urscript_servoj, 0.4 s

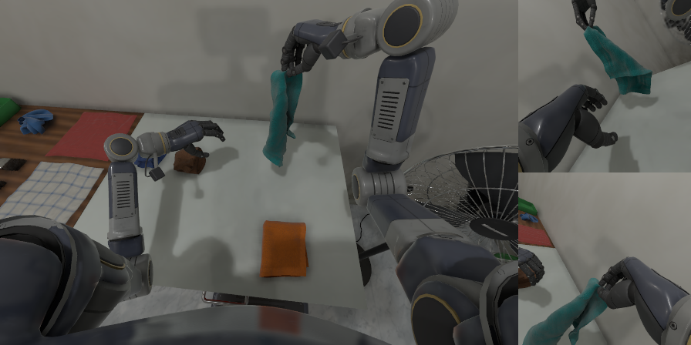R joints 6 63 -16 99 43 -95 2, 546 -28 1187, 27 31 -91, 71 57 41, 0, tips 18 44 122, 20 61 126, 4 54 124, -13 52 121, -28 53 110. L joints 64 23 -46 101 79 -76 -56, 491 186 965, 35 -44 -82, -51 65 -57, 60, tips 14 -10 125, 21 -84 126, 4 -84 125, -13 -85 122, -28 -86 109. Torso joints 584. Base. Head 5 57. Camera 104 7 1431, 54 5 -84, 9 -100 0
servoj([0.1010, 1.0923, -0.2739, 1.7197, 0.7457, -1.6563, 0.0266]) # right
rq_move(255) # right
set_thumb([0.018, 0.044, 0.122]) # right
set_index([0.020, 0.061, 0.126]) # right
set_middle([0.004, 0.054, 0.124]) # right
set_ring([-0.013, 0.052, 0.121]) # right
set_little([-0.028, 0.053, 0.110]) # right
servoj([1.1190, 0.4013, -0.8002, 1.7663, 1.3815, -1.3322, -0.9761]) # left
rq_move(96) # left
set_thumb([0.014, -0.010, 0.125]) # left
set_index([0.021, -0.084, 0.126]) # left
set_middle([0.004, -0.084, 0.125]) # left
set_ring([-0.013, -0.085, 0.122]) # left
set_little([-0.028, -0.086, 0.109]) # left
set_torso([0.584])
set_base([0.000, 0.000, 0.0000])
set_head([0.0862, 0.9938])

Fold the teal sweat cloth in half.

servoj([0.0970, 1.1204, -0.2194, 1.5830, 0.9519, -1.6611, -0.1620]) # right
set_thumb([0.018, 0.061, 0.114]) # right
set_index([0.020, 0.044, 0.120]) # right
set_middle([0.004, 0.049, 0.122]) # right
servoj([1.1377, 0.3860, -0.7868, 1.7822, 1.3928, -1.3385, -0.9776]) # left
rq_move(95) # left
set_thumb([0.015, -0.009, 0.125]) # left
set_middle([0.004, -0.085, 0.125]) # left
set_base([0.000, 0.000, 0.0001])
